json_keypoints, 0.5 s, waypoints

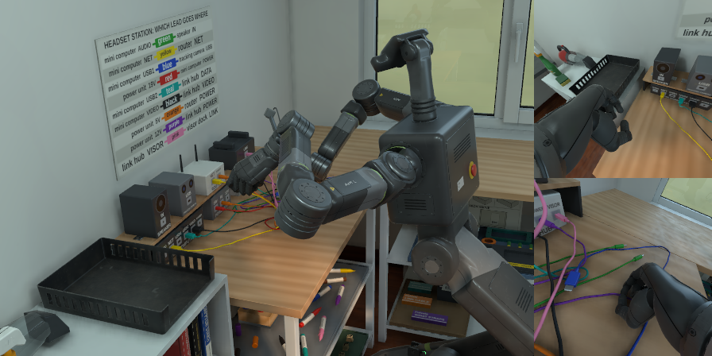R 526 -196 -5, 34 6 -94, 20 -98 1, 0, tips 18 38 106, 19 51 107, 6 44 68, -10 40 60, -21 40 54. L 400 336 268, 35 -22 -91, -53 -85 0, 7, tips 17 -31 107, 18 -62 108, 6 -43 74, -10 -40 66, -22 -39 60. Base. Camera -467 1540 907, 51 -77 -38, -84 -53 -6
{"right": {"points": [485.1, -203.7, 107.8, 524.2, -186.2, -4.7, 528.2, -205.8, -4.6], "thumb": [18.2, 38.0, 105.8], "index": [19.2, 51.3, 107.5], "middle": [6.2, 43.8, 68.0], "ring": [-9.7, 40.3, 60.3], "little": [-21.2, 39.9, 54.4]}, "left": {"points": [358.1, 362.1, 377.2, 393.0, 324.6, 267.8, 407.0, 347.2, 267.8], "thumb": [17.3, -31.4, 106.7], "index": [17.8, -62.5, 107.6], "middle": [6.0, -43.4, 73.7], "ring": [-9.8, -40.2, 66.1], "little": [-21.7, -38.7, 59.6]}, "base": [0.0, 0.0, 0.000]}

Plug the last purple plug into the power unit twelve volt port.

{"right": {"points": [481.4, -211.2, 111.2, 519.6, -193.1, -1.6, 523.6, -213.2, -1.7], "thumb": [18.4, 47.1, 101.4], "index": [21.4, 42.3, 102.4], "middle": [6.3, 44.8, 63.2], "ring": [-9.7, 41.3, 57.3], "little": [-21.2, 40.9, 52.4]}, "left": {"points": [358.0, 361.4, 377.1, 393.5, 323.9, 267.9, 407.2, 346.6, 267.8], "thumb": [17.1, -31.5, 106.6], "index": [18.3, -63.0, 107.7], "middle": [5.7, -43.8, 73.2], "ring": [-10.0, -40.2, 66.5], "little": [-21.5, -38.6, 59.6]}, "base": [0.2, 0.3, 0.000]}
